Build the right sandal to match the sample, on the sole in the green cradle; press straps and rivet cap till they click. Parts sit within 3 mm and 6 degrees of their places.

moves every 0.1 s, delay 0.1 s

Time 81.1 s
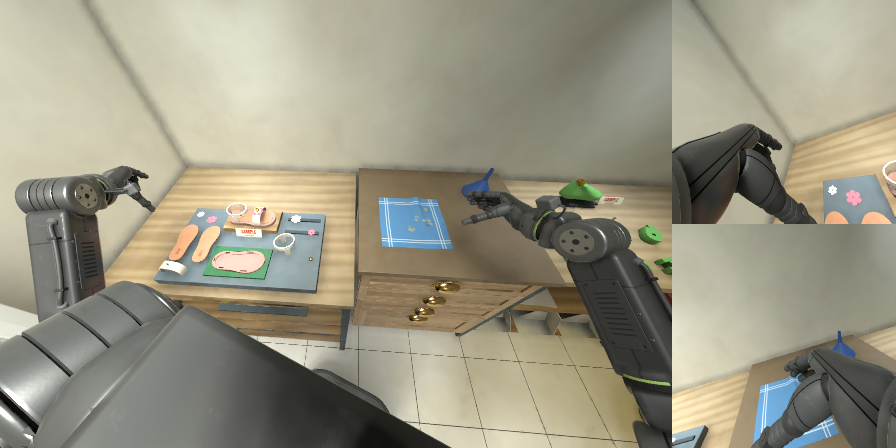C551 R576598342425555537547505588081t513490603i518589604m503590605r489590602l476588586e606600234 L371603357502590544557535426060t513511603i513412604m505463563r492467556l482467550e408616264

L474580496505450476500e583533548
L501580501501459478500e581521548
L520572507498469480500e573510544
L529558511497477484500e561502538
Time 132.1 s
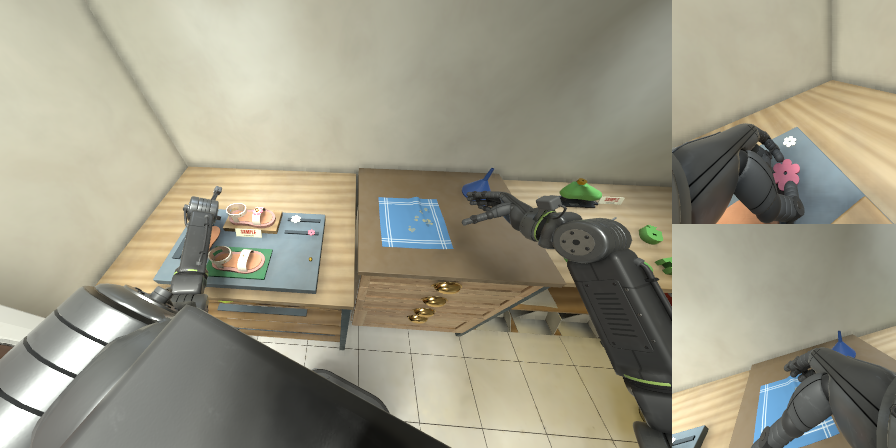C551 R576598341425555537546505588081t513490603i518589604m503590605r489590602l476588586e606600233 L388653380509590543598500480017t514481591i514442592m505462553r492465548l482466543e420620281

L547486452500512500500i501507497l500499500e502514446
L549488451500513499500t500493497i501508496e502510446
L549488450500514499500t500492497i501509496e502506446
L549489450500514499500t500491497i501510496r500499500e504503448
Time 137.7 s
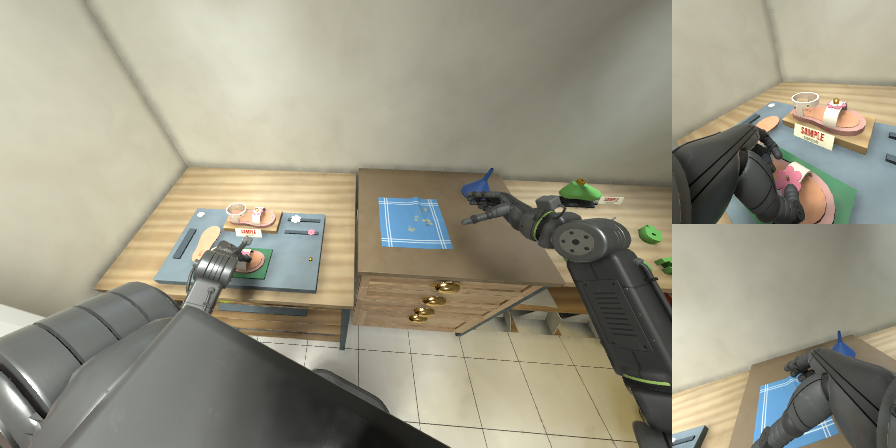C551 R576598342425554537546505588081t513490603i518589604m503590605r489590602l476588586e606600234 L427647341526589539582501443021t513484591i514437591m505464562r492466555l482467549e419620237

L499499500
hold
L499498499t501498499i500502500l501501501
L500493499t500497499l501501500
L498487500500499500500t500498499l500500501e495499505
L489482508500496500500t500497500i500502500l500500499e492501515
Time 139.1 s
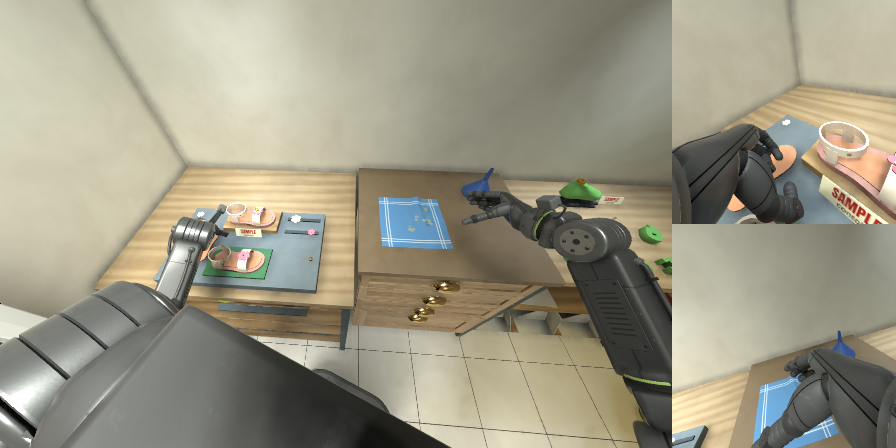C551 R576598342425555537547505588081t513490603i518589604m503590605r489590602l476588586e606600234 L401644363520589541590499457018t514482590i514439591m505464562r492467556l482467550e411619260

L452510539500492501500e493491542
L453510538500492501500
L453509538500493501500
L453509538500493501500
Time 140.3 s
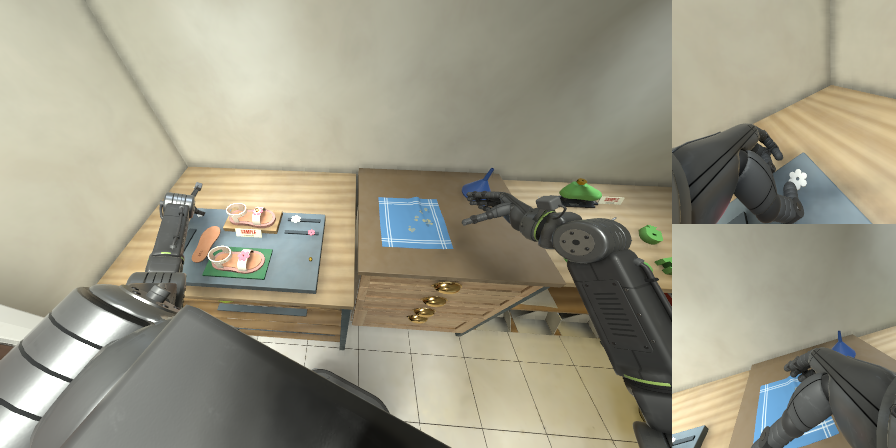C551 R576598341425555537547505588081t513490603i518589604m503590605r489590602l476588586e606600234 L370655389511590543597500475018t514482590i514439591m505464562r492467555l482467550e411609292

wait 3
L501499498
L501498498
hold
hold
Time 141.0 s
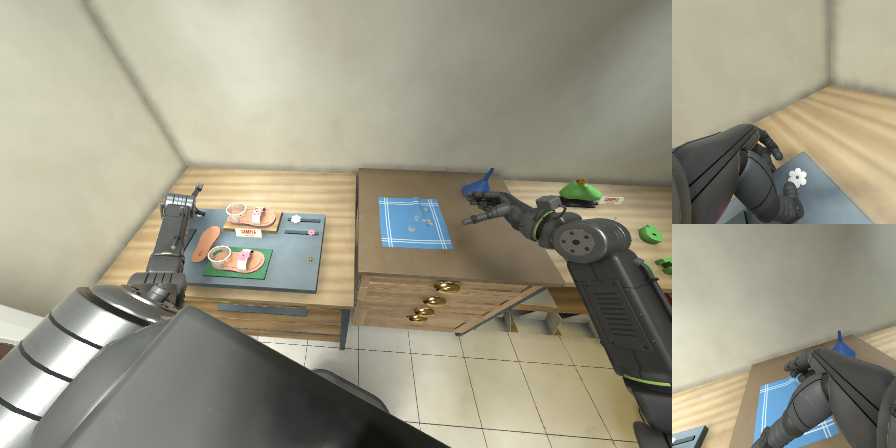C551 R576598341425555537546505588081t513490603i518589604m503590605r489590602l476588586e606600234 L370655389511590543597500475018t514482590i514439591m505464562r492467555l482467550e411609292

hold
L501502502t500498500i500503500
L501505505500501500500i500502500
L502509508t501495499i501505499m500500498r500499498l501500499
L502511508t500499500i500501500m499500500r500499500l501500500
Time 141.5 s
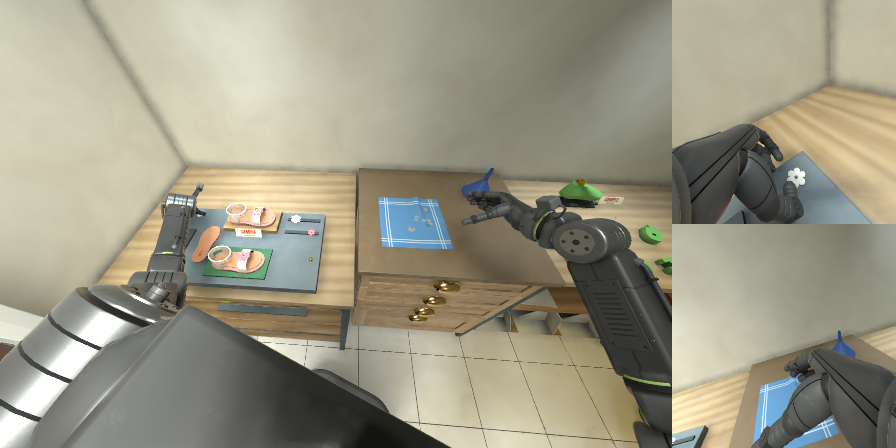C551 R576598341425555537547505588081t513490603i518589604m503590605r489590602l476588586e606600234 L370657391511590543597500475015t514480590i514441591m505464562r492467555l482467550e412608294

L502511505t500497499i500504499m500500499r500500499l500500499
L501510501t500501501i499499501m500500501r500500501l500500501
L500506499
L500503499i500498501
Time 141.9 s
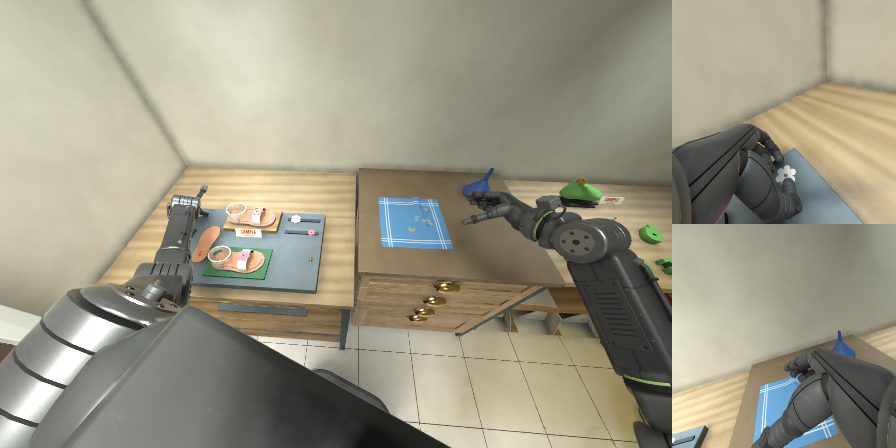C551 R576598341425555537547505588081t513490603i518589604m503590605r489590602l476588586e606600233 L370661392511590543597500474012t514478590i514443591m505464562r492466555l482467550e413608297

L500501499t500501500
hold
hold
Lt500497500i500503500
Lt500495500i500505500
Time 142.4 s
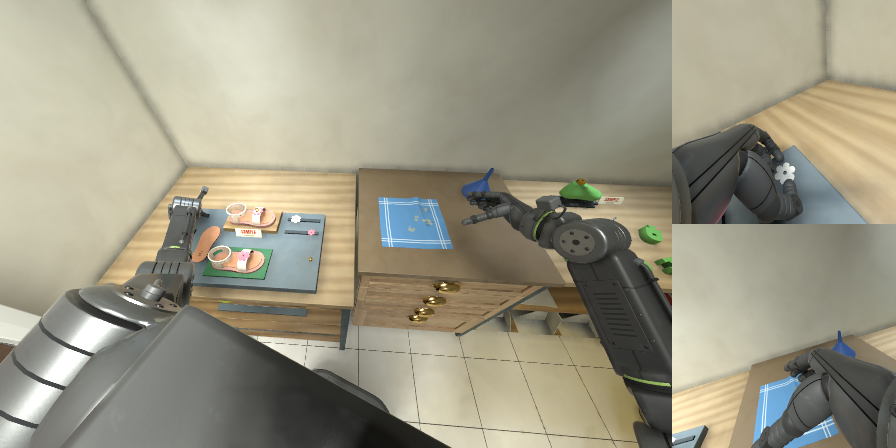C551 R576598341425555537546505588081t513490603i518589604m503590605r489590602l476588586e606600234 L370662392511590543597500474014t514479591i514442592m505464562r492466555l482467550e413607297

hold
L501500499i501505500
Lt500501499i500502499
Lt500498498i501505497m500500499r500500499l500500499
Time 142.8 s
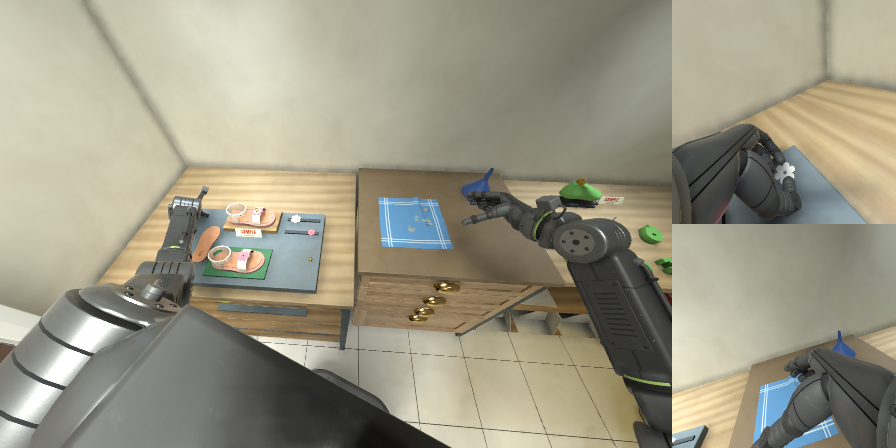C551 R576598341425555537546505588081t513490603i518589604m503590605r489590602l476588586e606600234 L370661393511590543597500474009t514476591i515446592m505464562r492466555l482467550e413607298

Lt500494497i501508496m500500497r500500497l501500498
Lt501492497
Lt501491497i502509496m500500497l501500498
Lm500500497r500500498l500500498
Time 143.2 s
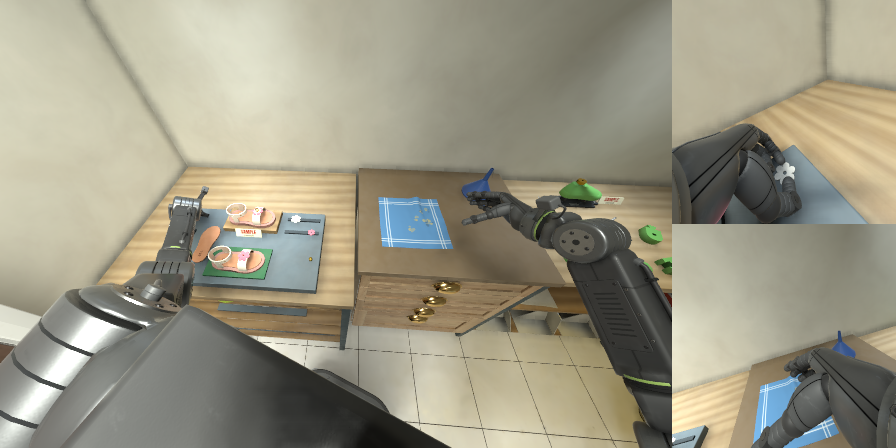C551 R576598341425555537546505588081t513490603i518589604m503590605r489590602l476588586e606600234 L370662393511590543597500474009t514477590i515446592m505464559r492466553l483467548e413607298

Lr500500498
Lm500500497r500500498l500500498
hold
Lt501492497m500500498r500500498l501499498
L500499499
L500496499m500499498r500500498l500499498
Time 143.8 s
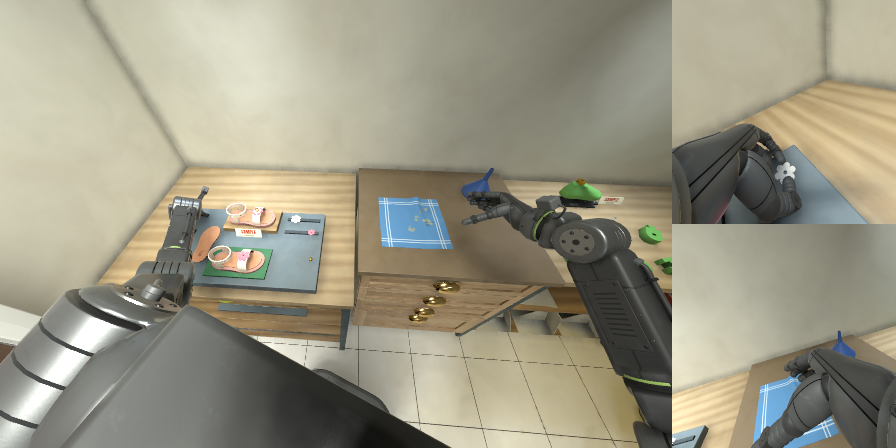C551 R576598341425555537546505588081t513490603i518589604m503590605r489590602l476588586e606600234 L370662393511590543597500474009t514476590i515446592m505463555r492466550l483467545e413607298

L501491498501501500500
L504481496501505500500t500494498i500507498r500499498
L509473490500510500500t500497498i500504498l500499499
L522473479500513500500r500499500l500499500
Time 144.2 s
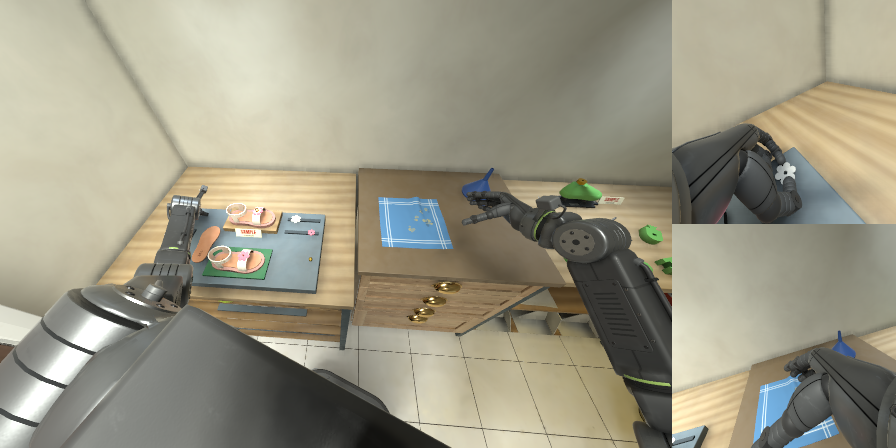C551 R576598341425555537546505588081t513490603i518589604m503590605r489590602l476588586e606600233 L371658392513590543596500472010t515477591i515446592m505463553r492466548l482466544e411608293

L534479467500515500500t500496498i501505498r499499500
L544485459500516500500t500495498i501506498
L547488457500517500500t500494497i501507497
L548490456500518499500t500493497i501508496r500499499l500500499e491508447
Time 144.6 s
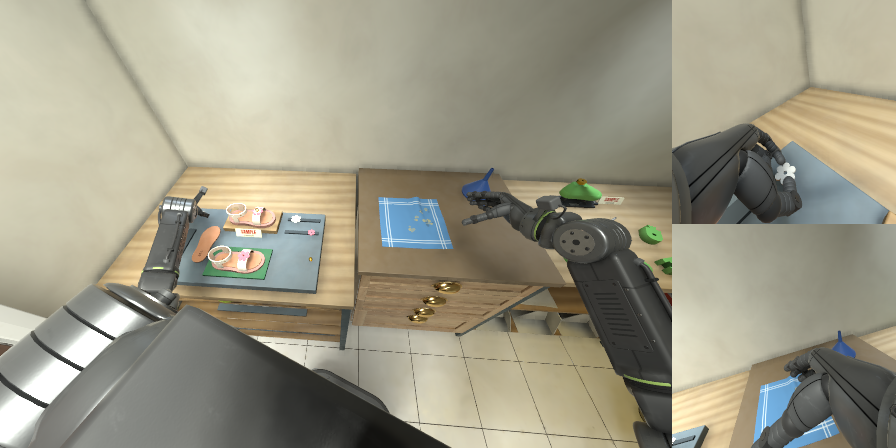C551 R576598341425555537546505588081t513490603i518589604m503590605r489590602l476588586e606600234 L382651382519590540590501456010t515477591i515446592m505463553r491465548l482465544e408614276

L548492456500518499500t500492497i501509496e491503449
L548492456499518499500e492500452
L548491456499519499500
L548491456499519499500
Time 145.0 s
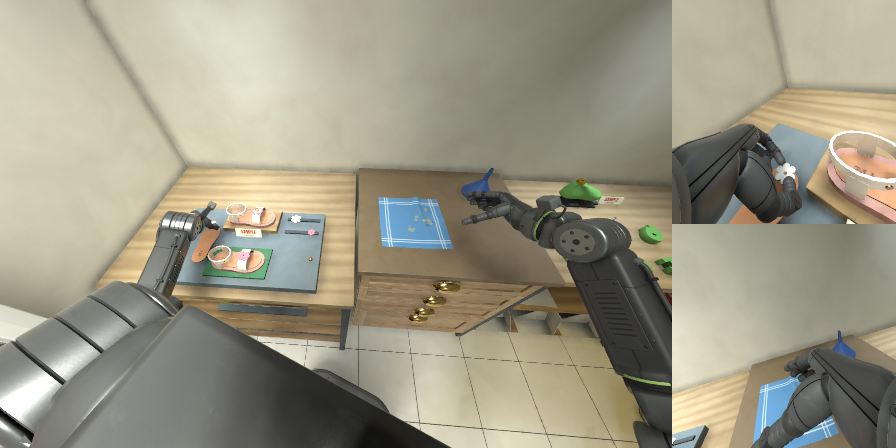C551 R576598342425555537546505588081t513490603i518589604m503590605r489590602l476588586e606600234 L399648367526590535579501439010t515477591i515446592m505463553r491464547l482465543e405615259

L547491456500519499500t501491496
L547491457500519499500
L547492457500519498500e494488463
L545495460499519499500e493486467
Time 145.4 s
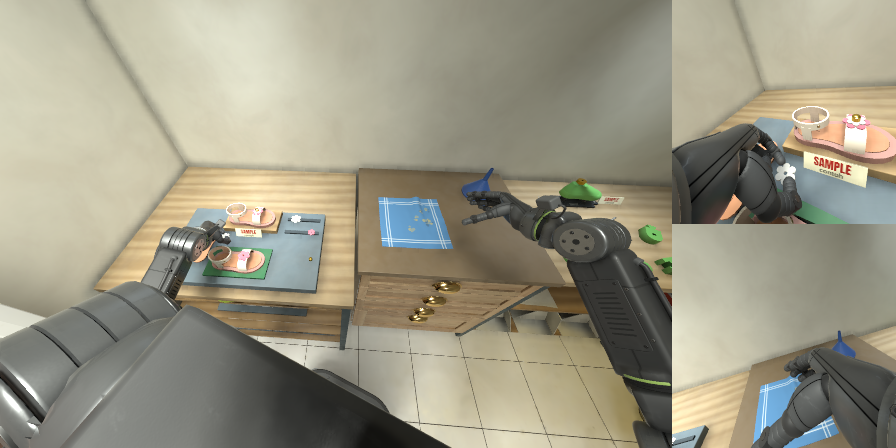C551 R576598342425554537546505588081t513490603i518589604m503590605r489590602l476588586e606600234 L415645352533590528564501423010t515477591i515446592m505463553r491464547l482465543e404613245

L540499464499518499500e493486473
L527505476499514499500e495490482
L513509487e497494491
L504509495500504499500e498498497
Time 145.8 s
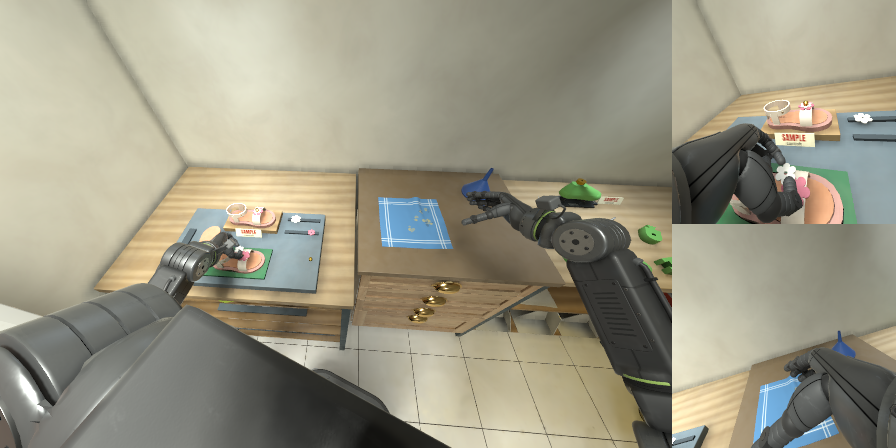C551 R576598342425554537546505588081t513490603i518589604m503590605r489590602l476588586e606600234 L427645342538590521548500412010t515477591i515446592m505463553r491464547l482465543e403610238

L500506499t499494497i501506497m500500499
L500503499t499496498i501504498
Lm500500501r500500501l500500501
L500500499
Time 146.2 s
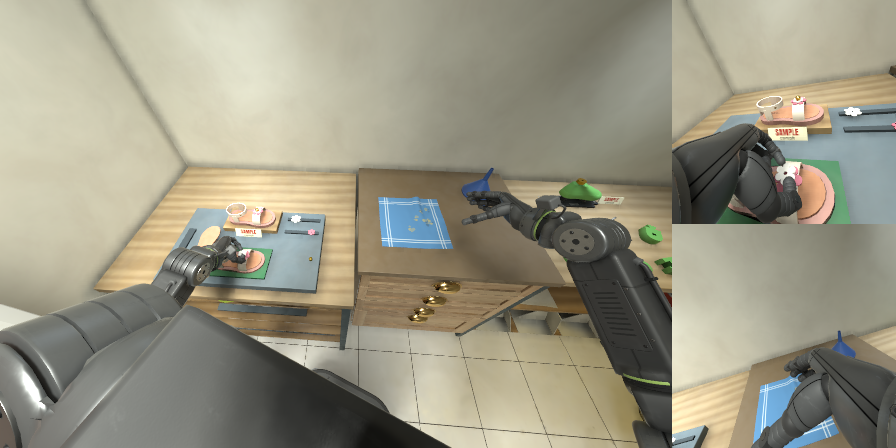C551 R576598342425555537546505588081t513490603i518589604m503590605r489590602l476588586e606600234 L428647341539590520546500411010t514477591i515446592m505463552r491464547l482465543e403609237

hold
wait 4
L499500499
hold
hold
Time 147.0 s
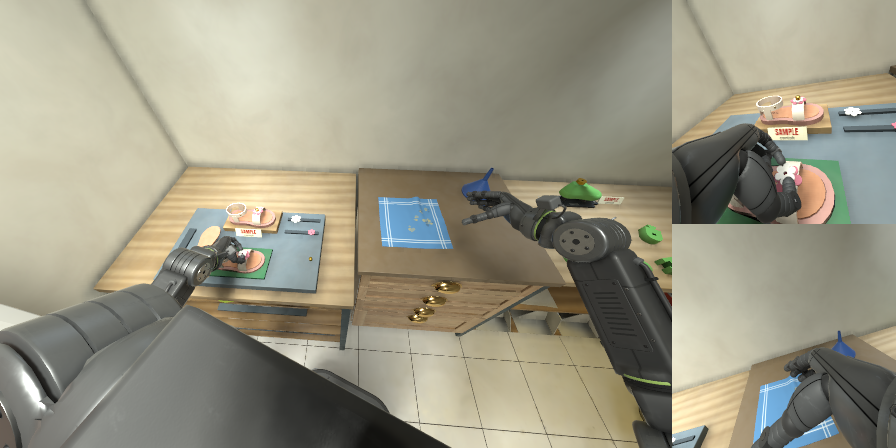C551 R576598342425555537546505588081t513490603i518589604m503590605r489590602l476588586e606600234 L428647341539590520546500411010t514477591i515446592m505462554r491464548l481465544e403609238

hold
L499501500500499499500
L499503500501499498500
L499505500
L499505499
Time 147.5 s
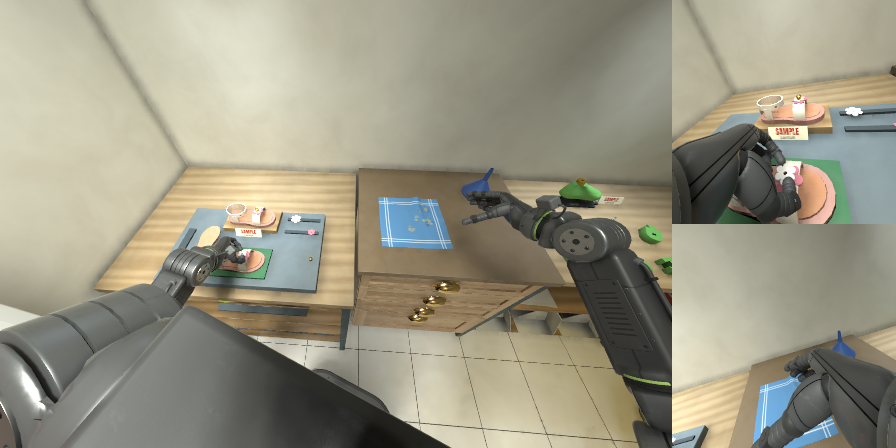C551 R576598342425555537546505588081t513490603i518589604m503590605r489590602l476588586e606600234 L427648341540589521547499412010t514477591i515446592m505462554r491464548l481465544e403610237

L500504499
L500504499t501496498i501505497
Lt501495498i501506497l501500500
Lt500494498i501507497m500500499r500500499
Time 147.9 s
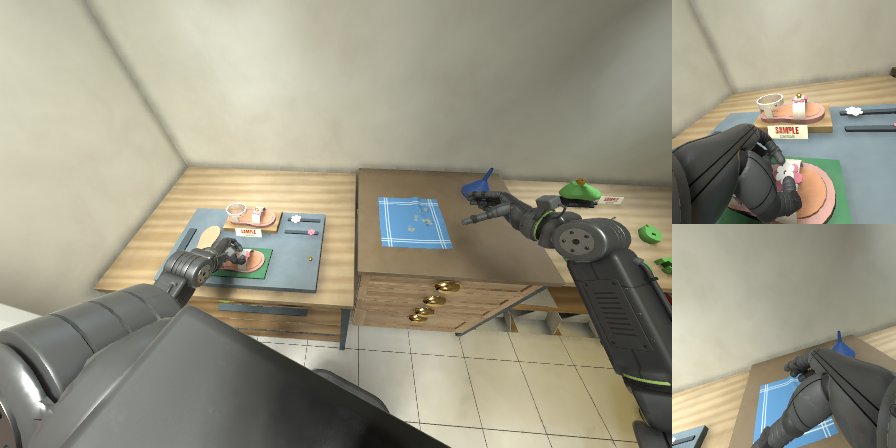C551 R576598342425554537547505588081t513490603i518589604m503590605r489590602l476588586e606600234 L427649341541589521547500412010t515477590i515446592m505462554r491464548l481465544e403610238

Lt499497499i500504499
hold
Lm500500501r500500501
hold
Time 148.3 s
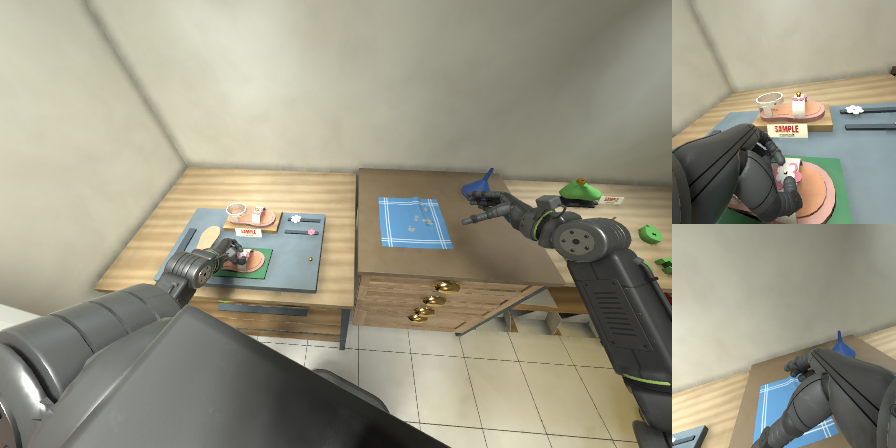C551 R576598342425555537546505588081t513490603i518589604m503590605r489590602l476588586e606600234 L427650341541589521547500412010t515477591i515446592m505462553r492464547l482465543e404610237

Lt500499499i500502499m500500501r500500501
Lt500501500i500499500m500500499r500500499
hold
Lt500502500i500498500
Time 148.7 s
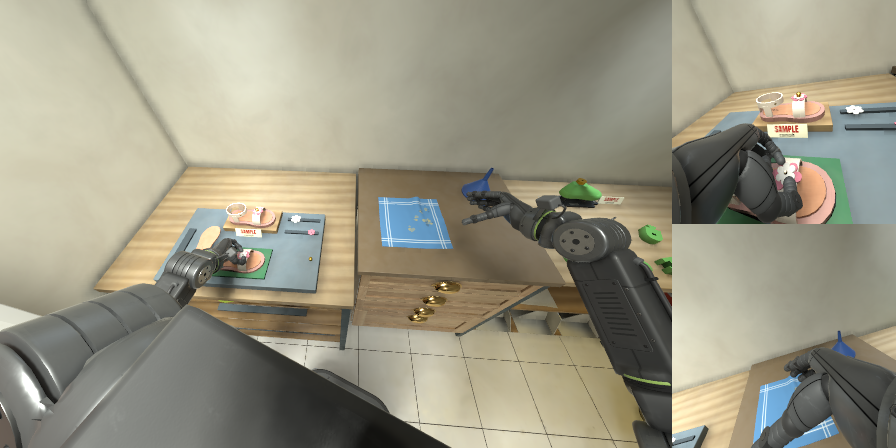C551 R576598342425555537546505588081t513490603i518589604m503590605r489590602l476588586e606600234 L427650341541589521547500412011t515477591i515446592m505462553r492464548l482465544e404610237

Lt499503500i499496500m500500502r500501501l500500501
Lt499502500m500500505r500501504l500500502
Lr500501503l500501503
Lm500500505
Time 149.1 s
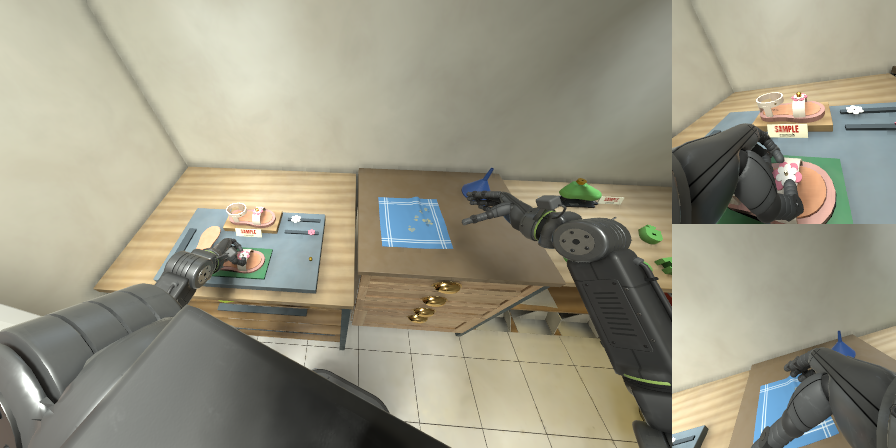C551 R576598342425555537546505588081t513490603i518589604m503590605r489590602l476588586e606600234 L427650341541589521547499412015t514480591i514442592m505463557r492465550l482465545e404610237

Lm500501504r500502503l500502504
Lm500501504
hold
Lr500500502l501500501
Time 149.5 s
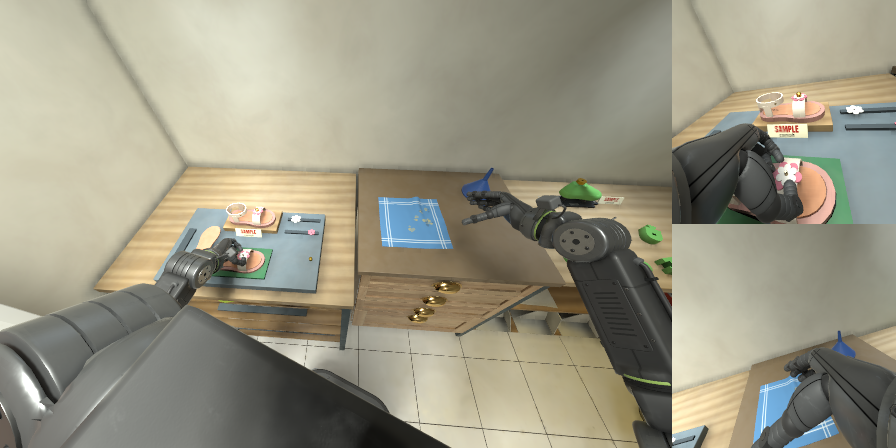C551 R576598342425555537546505588081t513490603i518589604m503590605r489590602l476588586e606600234 L427650341541589521547499412014t514480591i514442592m505464562r492467553l482467549e404610237

L500496499l501500501
L500492499
L500489499r500499501
L499489499
L499491499
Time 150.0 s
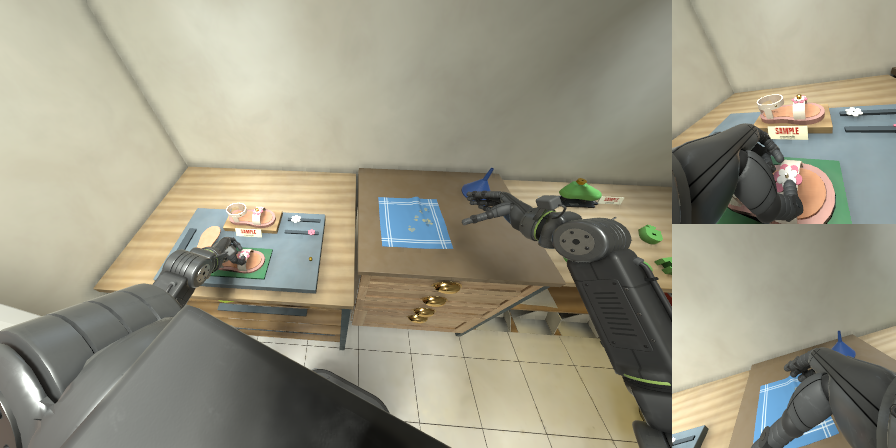C551 R576598342425555537546505588081t513490603i518589604m503590605r489590602l476588586e606600234 L427647341541589521547500412014t514480591i514442592m505464562r492467555l482467550e403609237

hold
L500498499
hold
hold
L500494499
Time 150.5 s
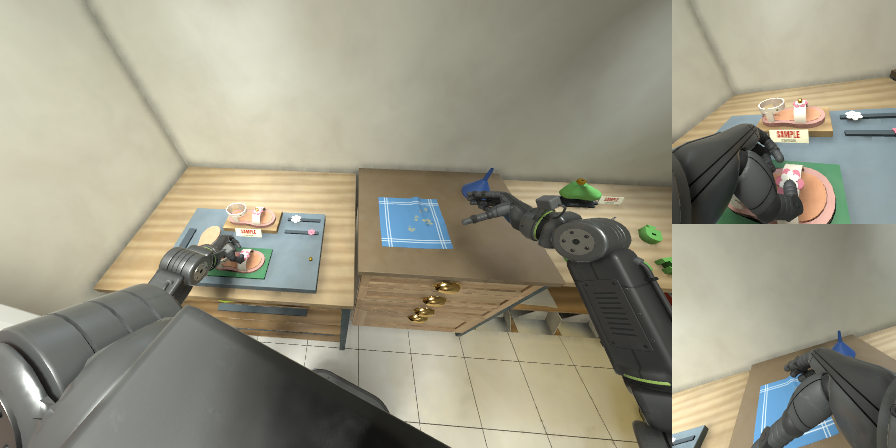C551 R576598342425555537546505588081t513490603i518589604m503590605r489590602l476588586e606600234 L427646341541589521547500412014t514480591i514442592m505464562r492466555l482467550e402609237

L501488499500502501500
L509482500499507503500
L519482501499512505500
L535491502499515506500
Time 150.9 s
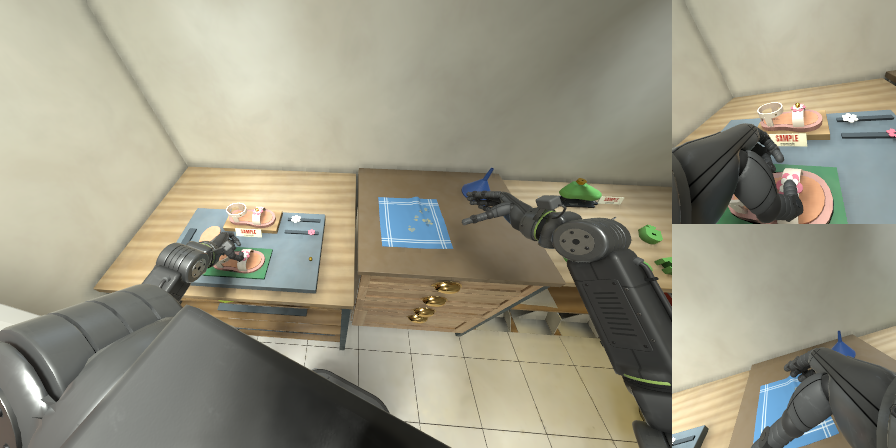C551 R576598342425555537546505588081t513490603i518589604m503590605r489590602l476588586e606600234 L430641341539590518541500409014t514480591i514442592m505464562r492466555l482467550e400607240

L548503502499516506500
L556511503499516506500e504511530
L558514503498517506500e507512533
L558515503498517507500e510513535
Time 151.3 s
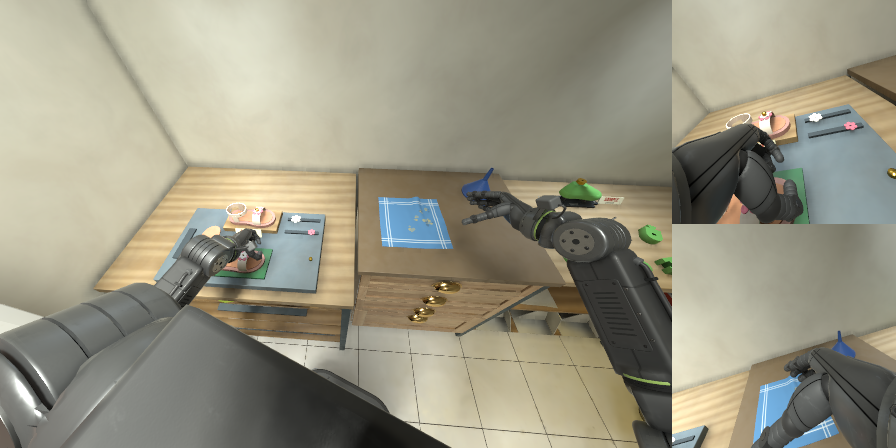C551 R576598342425555537547505588081t513490603i518589604m503590605r489590602l476588586e606600234 L447644342535593509523501403014t514480591i514442592m505464562r492466555l482467550e400610249

L558516502499517507500e516516535
L558517502499516506500
L556517502499515505500
L543518502499514505500
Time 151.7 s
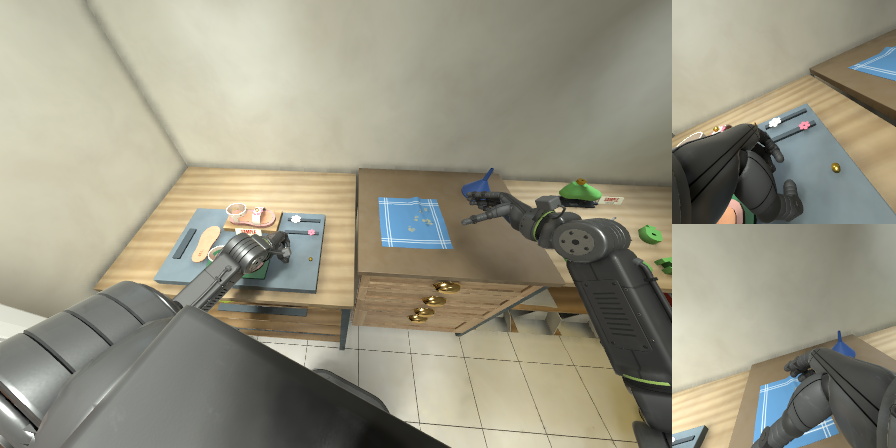C551 R576598342425555537547505588081t513490603i518589604m503590605r489590602l476588586e606600234 L466650343528596502504501400014t514480591i514442592m505464562r492466555l482467550e407616260

L528518501499512504500
L513515500500508503500
L504510499500504501500
hold
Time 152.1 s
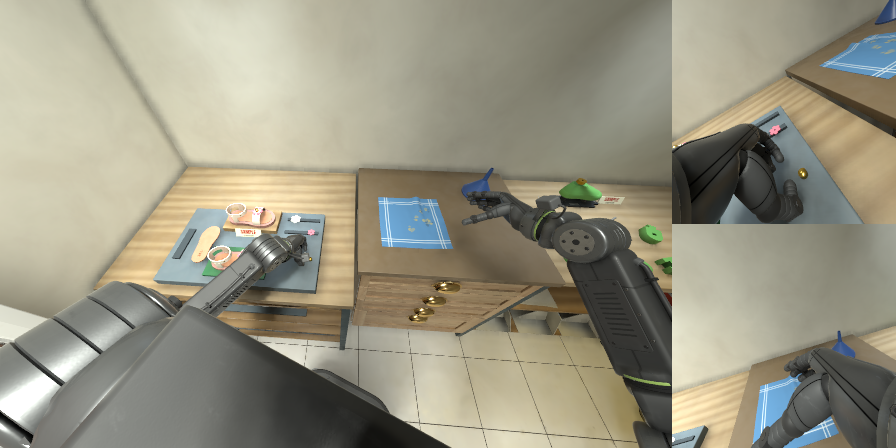C551 R576598341425555537547505588081t513490603i518589604m503590605r489590602l476588586e606600234 L474655343524597498493500400014t514480591i514442592m505464562r492466555l482467550e410618265

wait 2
L500500500
hold
Lt500497500i500503500
L502502499500497500500t500497499i500503499
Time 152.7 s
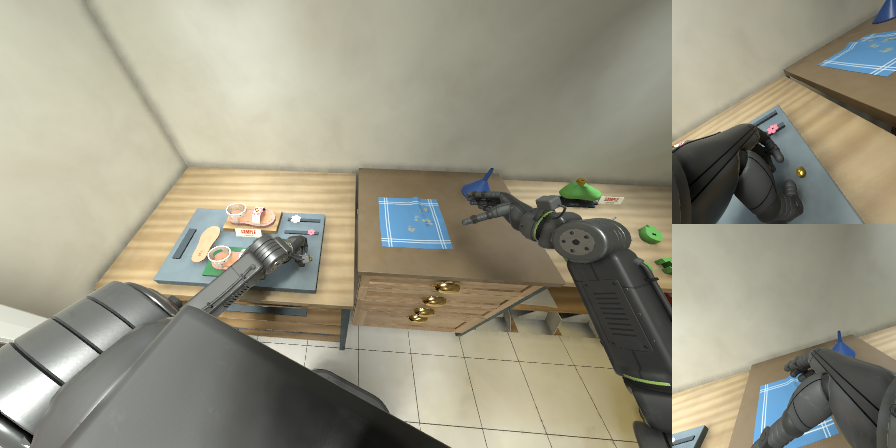C551 R576598342425555537546505588081t513490603i518589604m503590605r489590602l476588586e606600234 L474656343524597498493500400014t514479591i514442592m505464562r492466555l482467550e410618265

L505505499500494499500t500495498i501505498m500500498r500500498l500500499
L509509499500491499500t500499500i500501500m500500501r500500501l500499500
L510511499501490500500t500498499i500503499m500499500r500500499l500500499
L508511499t500501501i500499501m500500501r500500501l500500501
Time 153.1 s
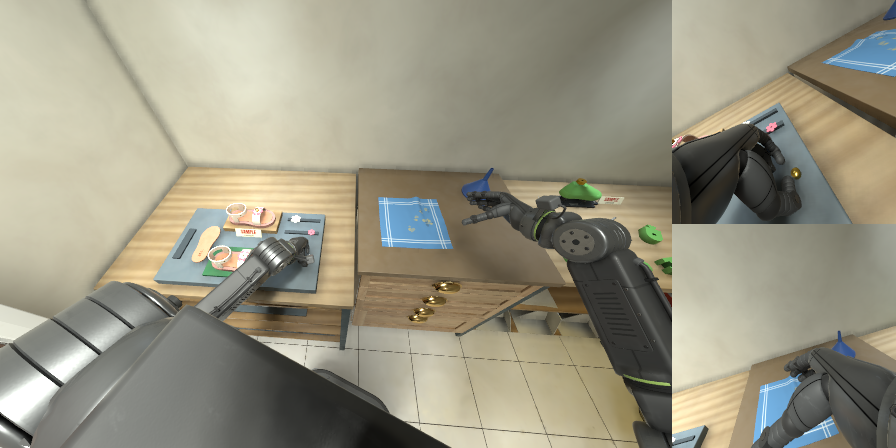C551 R576598342425555537547505588081t513490603i518589604m503590605r489590602l476588586e606600234 L476659344525597500502500400009t514476590i515446591m505464562r492466555l482467550e415621263

L504510499501496500500t500499500i500502500
L501507499t501500501i500499501
L499505499i500499500
hold
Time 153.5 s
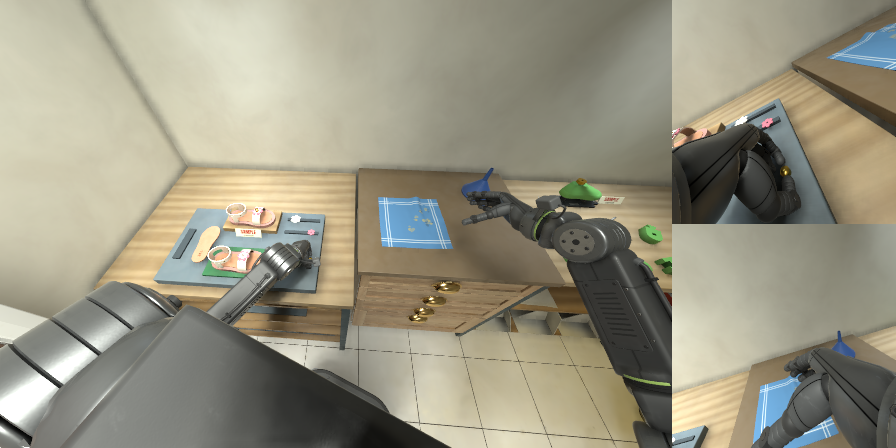C551 R576598342425555537546505588081t513490603i518589604m503590605r489590602l476588586e606600234 L477662344525597502505500400008t515476591i515446592m505464562r492466555l482467550e418623261

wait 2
Lt499498500i500503500
Lt499496500i500505500
hold
Lt500497500i501505500
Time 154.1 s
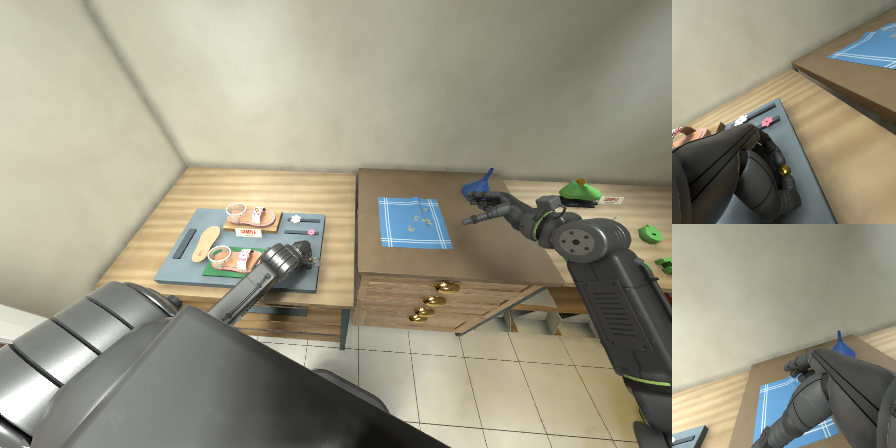C551 R576598342425554537546505588081t513490603i518589604m503590605r489590602l476588586e606600234 L477662344525597502505500400005t514473590i515448592m505464562r492466555l482467550e418623261

Li500505500
Lt500502500i500501500
L500501500t501499498i501502498m500500499r500500499l500500498
Lm500500497r500500497
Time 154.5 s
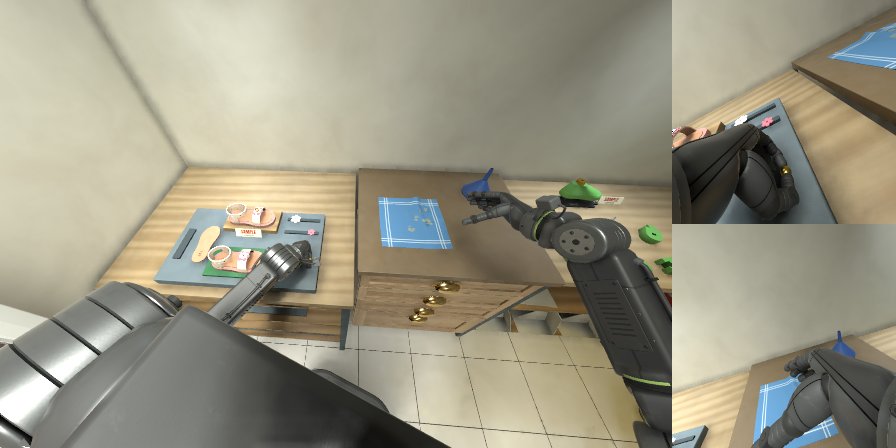C551 R576598342425554537546505588081t513490603i518589604m503590605r489590602l476588586e606600234 L477662344525597502505500400003t514473591i515451592m505464562r492466555l482467550e418623261

L500500499t501496499i501504499
Lm500500497l501500498
Lt500497500m500500497r500500498
L499501499t500497499r500500498l501500498
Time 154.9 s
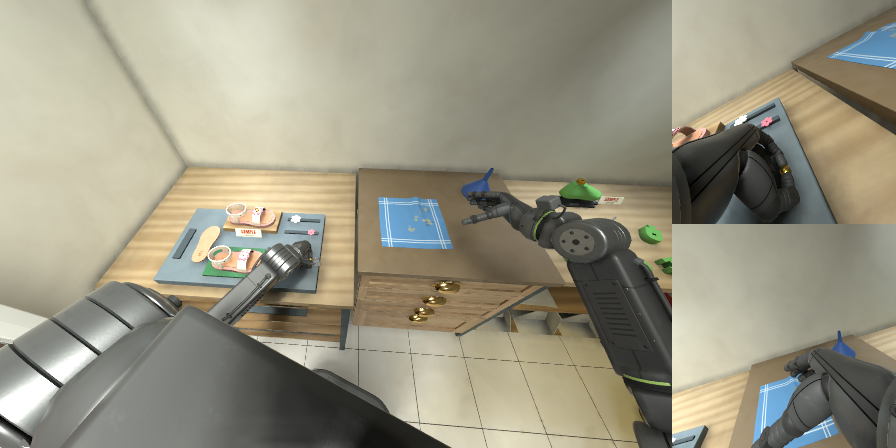C551 R576598342425554537546505588081t513490603i518589604m503590605r489590602l476588586e606600234 L477662344525597502505501400002t515472590i516452592m505464559r492466553l482467548e418623261

Lm500500498
hold
L499500499
Li500503498m500499499r500499499l500499499
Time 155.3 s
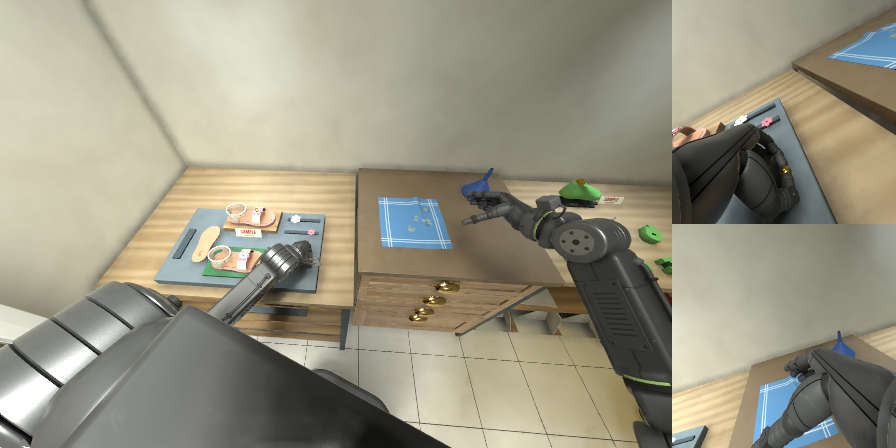C551 R576598342425554537546505588081t513490603i518589604m503590605r489590602l476588586e606600234 L477662344525597502505501400002t515472590i516452592m505464556r492467551l483467546e418623261

hold
hold
L500496499t500498500i500503499r499499499
L499492499m500500501r499499500
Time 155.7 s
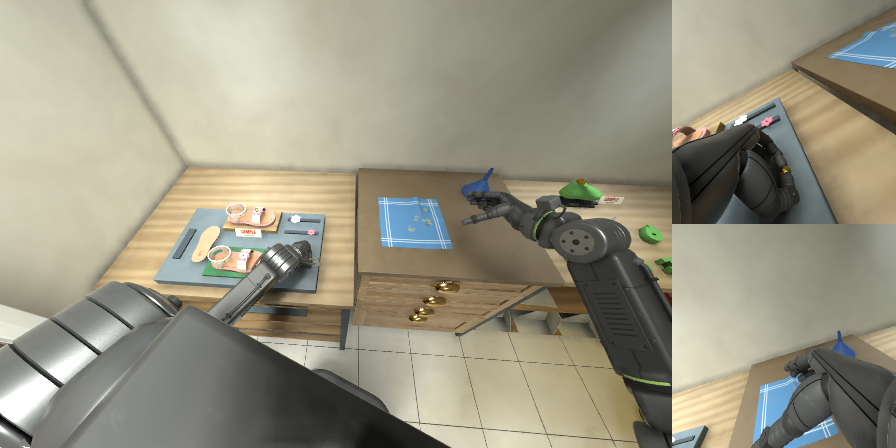C551 R576598342425554537546505588081t513490603i518589604m503590605r489590602l476588586e606600234 L477662344525597502505500400002t515472590i515451591m505463555r492466550l482466545e418623261

L492480499
L482471499500499500500r500500501
L464470498t500497499
L448476496500498500500
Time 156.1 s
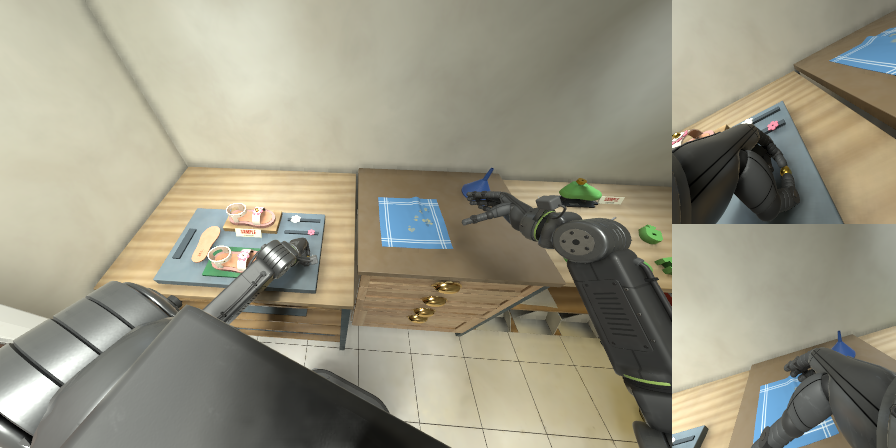C551 R576598342425554537546505588081t513490603i518589604m503590605r489590602l476588586e606600234 L473655343525597502506501400003t515473591i515452592m505463556r491465550l482466545e413620261

L437482495
L434484495500498500500
L433485496
L434486496500498500500t501497498
